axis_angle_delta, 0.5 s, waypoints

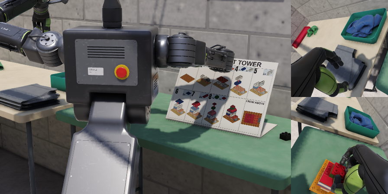R 433 55 121, -13 21 -97, 75 66 4, 16, tips 17 25 106, 17 67 108, 6 44 69, -10 41 61, -22 40 55. L 453 413 331, 0 0 -100, -92 -39 0, 41, tips 15 -19 124, 24 -75 125, 7 -75 125, -10 -40 66, -21 -39 60. Base. Camera -1362 -353 564, 95 17 -25, 17 -98 -1

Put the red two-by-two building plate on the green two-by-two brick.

right position: 0.2 0.0 -0.3; rotation: 0.44 0.49 0.75 0.2; gripper: 1.3; thumb: 0.0 0.1 -0.1; index: 0.0 -0.2 -0.1; middle: 0.0 0.0 0.0; ring: 0.0 0.0 0.0; little: 0.0 -0.1 0.0
left position: 0.0 0.0 0.0; gripper: 4.1; thumb: 0.0 0.0 0.0; index: 0.0 0.0 0.0; middle: 0.0 0.0 0.0; ring: 0.0 0.0 -0.1; little: 0.1 0.0 0.0
base: 0.0 0.0 0.0
